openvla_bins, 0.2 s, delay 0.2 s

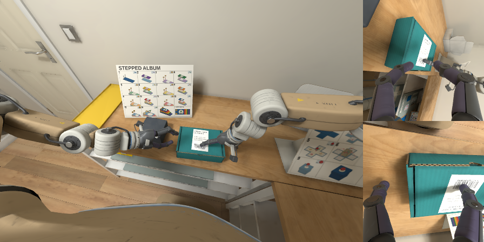R 171 123 562, -13 47 87, -98 -17 -5, 126, tips 0 -74 146, 0 78 145. L -37 72 509, 79 4 62, 45 -72 -53, 37, tips 0 27 146, 0 -27 146. Base. Head 12 50. Camera 574, 0 -64 -77

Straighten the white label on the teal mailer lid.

128 129 129 128 128 128 255 128 128 128 128 126 129 128 128 128 128 128 128 76 128 128 128 128 128 128 128 128 128 128 128
